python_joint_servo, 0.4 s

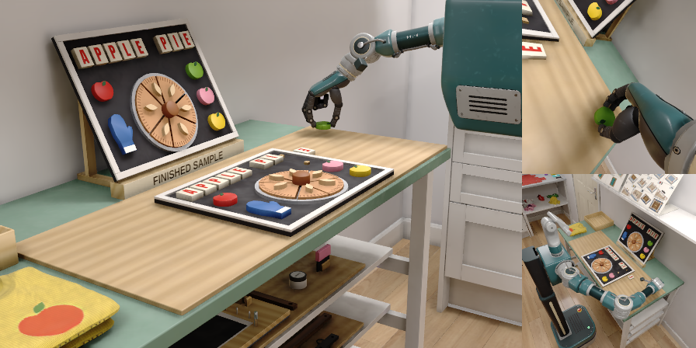R joints 82 66 -96 78 -72 41 150, 613 -357 42, 3 1 -100, 85 52 3, 35, tips 15 21 124, 24 70 126, 6 71 125, -10 40 61, -21 40 55. Torso joints 634. Base. Camera -313 1205 480, 56 -77 -30, -81 -58 -2
arm.servo_j([1.433, 1.153, -1.672, 1.356, -1.259, 0.708, 2.621])
arm.gripper.move(0.035)
arm.move_thumb(0.015, 0.021, 0.124)
arm.move_index(0.024, 0.070, 0.126)
arm.move_middle(0.006, 0.071, 0.125)
arm.move_ring(-0.010, 0.040, 0.061)
arm.move_little(-0.021, 0.040, 0.055)
torso.move(0.634)
base.move(0.000, 0.000, 0.000)

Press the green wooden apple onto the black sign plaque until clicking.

arm.servo_j([1.469, 1.124, -1.644, 1.351, -1.063, 0.901, 2.246])
arm.gripper.move(0.020)
arm.move_thumb(0.017, 0.041, 0.120)
arm.move_index(0.023, 0.058, 0.123)
arm.move_middle(0.006, 0.061, 0.122)
arm.move_ring(-0.010, 0.041, 0.058)
arm.move_little(-0.021, 0.041, 0.052)
torso.move(0.632)
